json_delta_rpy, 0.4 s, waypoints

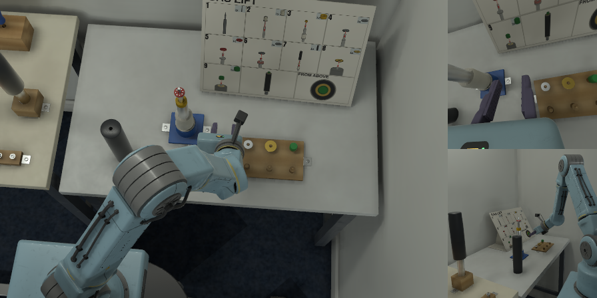R 481 -299 132, 81 1 -58, 0 -100 -1, 36. Camera -12 -324 1415, 32 3 -95, 8 -100 0

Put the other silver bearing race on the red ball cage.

{"arm": {"position": {"x": -9.5, "y": -61.3, "z": -80.3}, "rotation": {"roll": -0.3, "pitch": 0.5, "yaw": -7.1}}}
